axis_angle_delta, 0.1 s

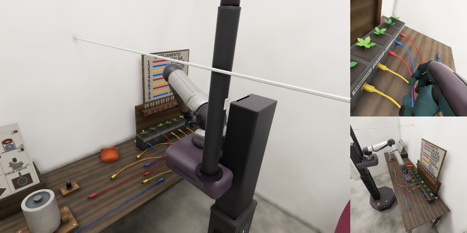R 530 -411 109, 27 -2 -96, -5 -100 1, 10, tips 18 29 107, 18 65 108, 6 44 74, -10 41 66, -21 39 60. Base. Camera -363 619 834, 64 -64 -43, -69 -72 3

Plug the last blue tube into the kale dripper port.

position: -0.6 1.3 -0.2; rotation: 0.02 0.03 -1.00 2.5; gripper: 1.0; thumb: 0.0 0.0 0.0; index: 0.0 0.0 0.0; middle: 0.0 0.0 -0.1; ring: 0.0 0.0 0.0; little: 0.0 0.0 -0.1
base: 0.0 0.0 0.0
